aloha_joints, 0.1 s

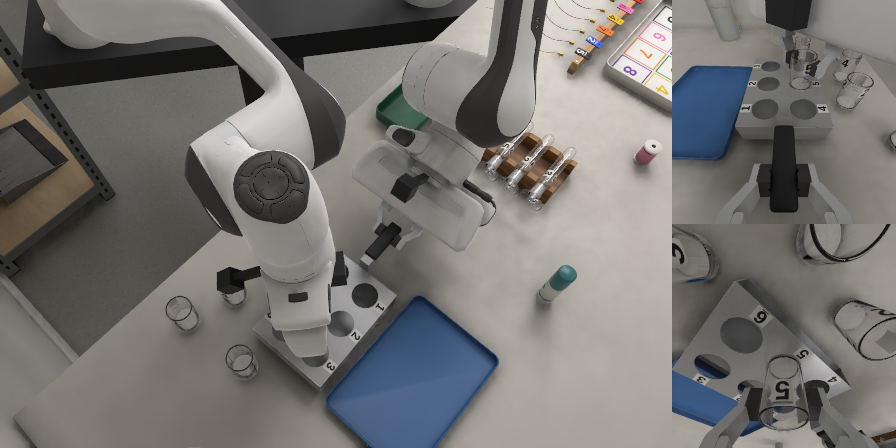R joints 20 59 11 57 -6 62 -57, 767 -2 878, 1 9 -100, -100 8 0, 35. L joints 8 33 9 112 125 33 28, 694 127 860, 57 -67 -47, -76 -65 0, 20. Camera 1028 -18 1589, -44 9 -89, 17 99 1
[0.142, 0.581, 0.161, 1.956, 2.173, 0.574, 0.497, 0.25, 0.343, 1.027, 0.197, 0.991, -0.101, 1.089, -1.003, 0.44]

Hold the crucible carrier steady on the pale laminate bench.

[0.142, 0.581, 0.161, 1.955, 2.173, 0.574, 0.498, 0.00, 0.342, 1.045, 0.196, 0.996, -0.103, 1.066, -1.005, 0.34]
